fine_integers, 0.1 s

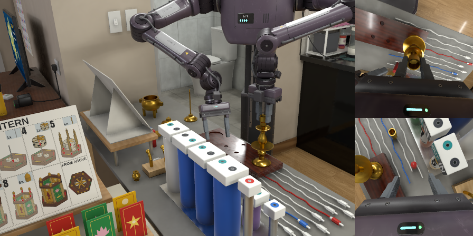R 413 -85 153, 37 21 -91, 50 -87 0, 68. L 369 77 221, 0 0 -100, 46 89 0, 28. Base. Camera 1552 199 733, -86 -33 -39, -34 94 -5
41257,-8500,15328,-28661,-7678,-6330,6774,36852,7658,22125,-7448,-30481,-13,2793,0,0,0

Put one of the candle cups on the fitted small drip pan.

41286,-8478,15313,-28662,-7680,-6323,6774,36839,7657,21971,-13876,-28137,-28,0,-18,5,-1
